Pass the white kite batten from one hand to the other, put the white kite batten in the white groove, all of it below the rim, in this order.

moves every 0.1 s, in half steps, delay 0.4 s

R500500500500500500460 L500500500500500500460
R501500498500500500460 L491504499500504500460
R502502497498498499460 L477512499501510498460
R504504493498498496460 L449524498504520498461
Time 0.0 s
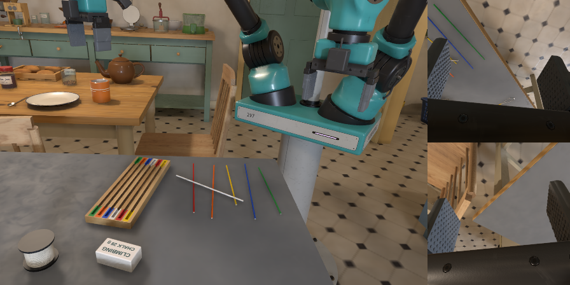C525 R429528439500600501581500441094 L562539389499600499581500441094

R507506490496496495460 L421536497506534494500
R509508487496494495464 L404542493507544493500
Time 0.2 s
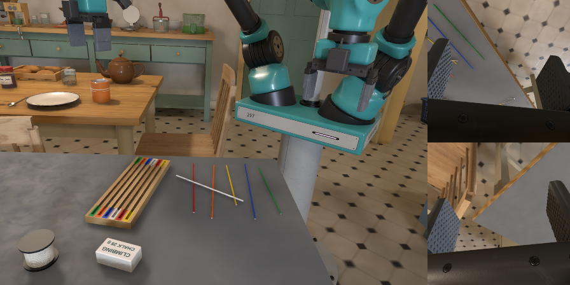C525 R429528438500600501581500441084 L562540389499600499580500440082

R514510483495492492500 L395542494507550493500
R519512479493490488500 L396540495507554490500
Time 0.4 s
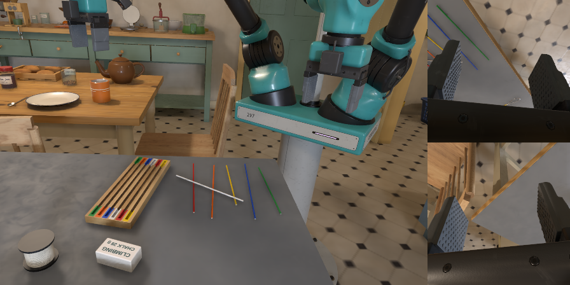C525 R430528438502600500581498442066 L556542388500600501575500434064

R519514474491490487500 L399538494505556489500
R520514473491490487500 L404538493504554491500
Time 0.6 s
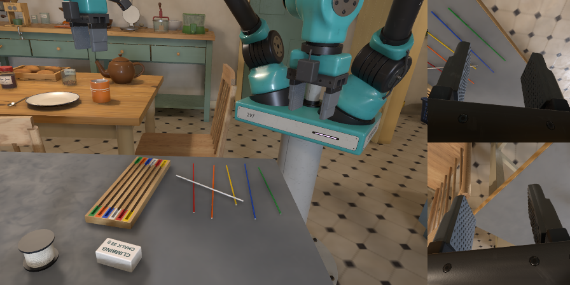C525 R431529436504600498583496444048 L546546388504600503563500423046

R522516474493488486500 L407536493502554489500
R521516475493488486500 L410538492500556488500
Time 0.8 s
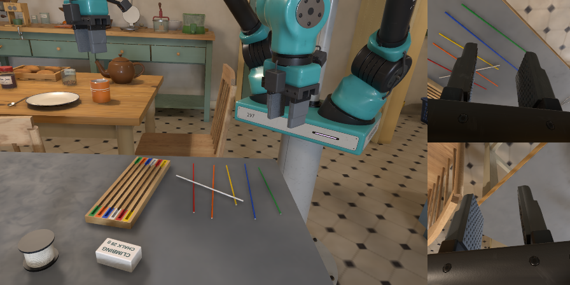C525 R433530434508600496584491447031 L534551387508600505546500411043

R518514476491490487500 L417540492500554488500
R516510479493490488500 L424544492499554490500
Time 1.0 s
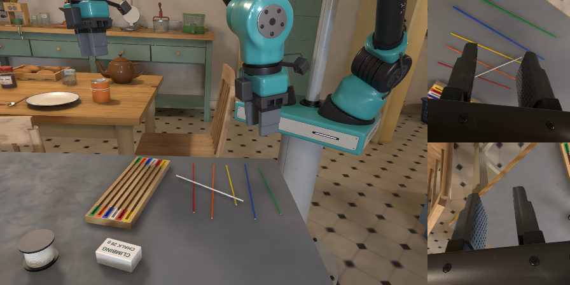C525 R435532431513599493586486450030 L524555386513599504527500404043

R514510483497492491500 L431548493498554489500
R511508486497494493500 L442552494497552491500
